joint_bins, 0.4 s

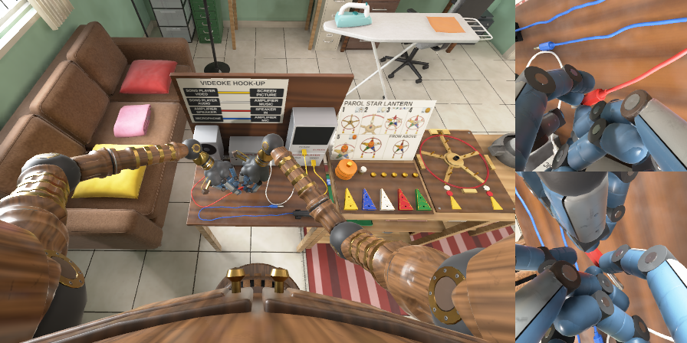R joints 21 18 -53 83 41 -90 100, 554 61 79, -18 41 -89, 36 -82 -45, 0, tips 0 23 144, 10 0 175, 0 -25 102, -10 0 175. L joints 48 62 -122 84 107 -48 -37, 543 98 74, -23 -57 -79, -55 74 -38, 0, tips 0 -22 147, 22 0 179, 0 24 103, -23 -1 179. Torso joints 582. Base. Head 0 60. Camera 104 2 1009, 49 0 -87, 0 -100 0

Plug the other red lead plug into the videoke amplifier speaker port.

128 128 128 128 128 128 128 0 128 128 128 128 128 128 128 128 128 128 128 128 123 124 130 123 127 129 129 0 128 128 127 128 128 128 128 128 128 128 128 128 128 128 128 128 128 128
